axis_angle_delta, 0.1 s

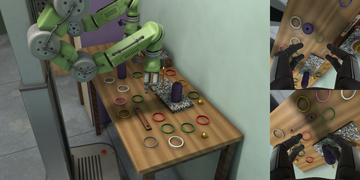R 383 -157 943, 0 1 -100, 36 93 0, 67, tips 18 -42 147, 18 41 146, -18 41 146, -18 -41 146. L 363 143 984, -1 1 -100, 76 65 0, 64, tips 18 40 146, 18 -40 146, -18 -40 146, -18 40 146. Base. Camera 108 -1110 1617, 17 80 -58, 98 -21 -2

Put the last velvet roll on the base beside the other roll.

right position: -0.4 0.6 0.3; rotation: -0.81 -0.58 0.11 0.4; gripper: 6.7; index: 0.0 0.0 0.0; middle: 0.0 0.0 0.0; ring: 0.0 -0.1 0.0
left position: -0.4 0.6 0.1; rotation: -0.84 -0.55 -0.01 0.4; thumb: 0.0 -0.1 0.0; index: 0.0 0.0 0.0; middle: 0.0 0.0 0.0; ring: 0.0 0.0 0.0
base: 0.0 0.1 0.0
